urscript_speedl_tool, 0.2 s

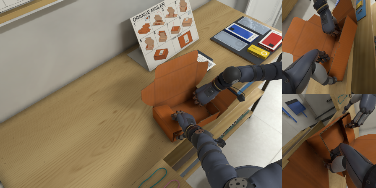R 282 979 780, -10 88 46, -79 21 -57, 0, tips 16 35 125, 21 52 125, 5 49 125, -12 46 121, -27 49 109. L 158 940 603, -38 89 24, -12 21 -97, 65, tips 15 -7 124, 21 -86 125, 4 -87 125, -12 -87 122, -27 -89 109. Base. Camera 1855, 0 76 65, 100 0 0

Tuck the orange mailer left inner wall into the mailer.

speedl(in_tool([0.000, 0.000, 0.000, 0.00, 0.00, 0.00]), a=5) # right
rq_move(255) # right
set_thumb([0.000, 0.000, 0.000]) # right
set_index([0.000, 0.000, 0.000]) # right
set_middle([0.000, 0.000, 0.000]) # right
set_ring([0.000, 0.000, 0.000]) # right
set_little([0.000, 0.000, 0.000]) # right
speedl(in_tool([0.000, 0.000, 0.000, 0.00, 0.00, 0.00]), a=5) # left
rq_move(85) # left
set_thumb([0.000, 0.000, 0.000]) # left
set_index([0.000, 0.000, 0.000]) # left
set_middle([0.000, 0.000, 0.000]) # left
set_ring([0.000, 0.000, 0.000]) # left
set_little([0.000, 0.000, 0.000]) # left
set_base([0.000, 0.000, 0.00])
